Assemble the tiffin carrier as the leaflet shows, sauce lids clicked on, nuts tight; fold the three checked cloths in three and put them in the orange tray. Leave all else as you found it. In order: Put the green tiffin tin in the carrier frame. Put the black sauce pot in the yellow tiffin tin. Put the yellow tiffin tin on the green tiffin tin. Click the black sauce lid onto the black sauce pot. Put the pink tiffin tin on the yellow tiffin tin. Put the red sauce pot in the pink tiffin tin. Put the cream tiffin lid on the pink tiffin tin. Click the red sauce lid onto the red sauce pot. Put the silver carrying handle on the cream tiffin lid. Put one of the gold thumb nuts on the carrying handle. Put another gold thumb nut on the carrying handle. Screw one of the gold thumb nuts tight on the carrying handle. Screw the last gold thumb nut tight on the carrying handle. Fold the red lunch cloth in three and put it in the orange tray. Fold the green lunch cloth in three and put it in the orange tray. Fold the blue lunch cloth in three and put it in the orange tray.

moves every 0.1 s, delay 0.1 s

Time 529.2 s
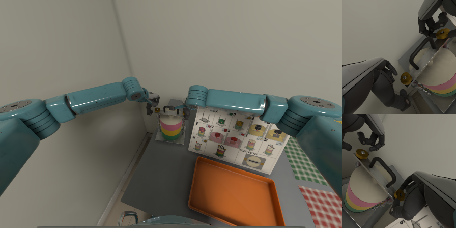C546 R520609354500600500501500600013t517527607i518565608m506545564e587555300 L478609364501600500468500405030t516484607i516422608m506457574e411556297 E500546

L500500500500493500500
hold
L500500500500498500500
hold
hold
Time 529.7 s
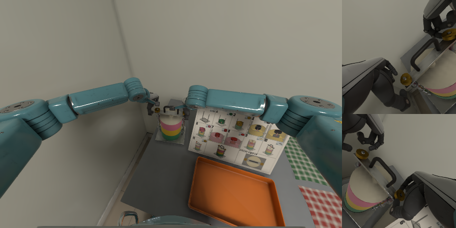C546 R520609354500600500501500600013t517527607i518565608m506545564e587555300 L478609364501600500476500403030t516484607i516422608m506457574e412556297 E500546

L500501498500503501500t500498500i500503500
L500501497500506501500t501496500i501505500
L501501496500508501500
L504501495500510500500t500498499i500501499
L507501495500512500500t500497499i500502499m500500498
